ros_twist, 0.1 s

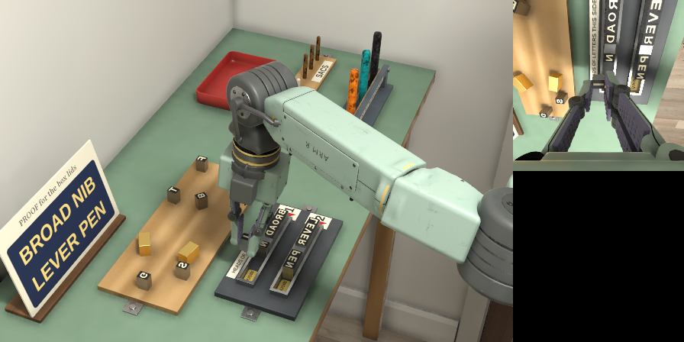R 670 -3 876, 8 -3 -100, -89 45 -8, 16. Base. Camera 753 870 1685, -9 -78 -62, -99 10 1

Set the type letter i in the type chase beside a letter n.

twist: {linear: {x: -0.046, y: -0.007, z: -0.046}, angular: {x: -0.04, y: -0.05, z: -0.06}}
gripper: {position: 0.013}
cmd_vel: {linear: {x: 0.000, y: 0.000}, angular: {z: 0.00}}
